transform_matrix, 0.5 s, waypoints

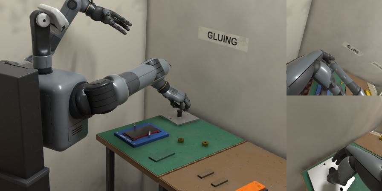R 779 -203 67, 45 5 -89, 11 -99 0, 42, tips 17 18 124, 26 76 124, 6 76 125, -13 40 67. L 580 21 477, -21 -90 -39, -95 10 29, 96, tips 17 13 122, 29 -106 123, 6 -107 125, -18 -107 121. Camera -1000 -973 866, 82 45 -36, 49 -87 3
right matrix: 0.885 0.111 0.453 0.779 0.101 -0.994 0.047 -0.203 0.455 0.005 -0.890 0.067; gripper: 0.042; thumb: 0.017 0.018 0.124; index: 0.026 0.076 0.124; middle: 0.006 0.076 0.125; ring: -0.013 0.040 0.067
left matrix: 0.217 -0.953 -0.212 0.580 -0.429 0.102 -0.897 0.021 0.877 0.286 -0.387 0.477; gripper: 0.096; thumb: 0.017 0.013 0.122; index: 0.029 -0.106 0.123; middle: 0.006 -0.107 0.125; ring: -0.018 -0.107 0.121

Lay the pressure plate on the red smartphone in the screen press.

right matrix: 0.885 0.110 0.453 0.780 0.100 -0.994 0.046 -0.204 0.455 0.004 -0.890 0.032; index: 0.026 0.075 0.125; ring: -0.013 0.041 0.067
left matrix: 0.217 -0.953 -0.213 0.580 -0.430 0.102 -0.897 0.021 0.876 0.286 -0.387 0.477
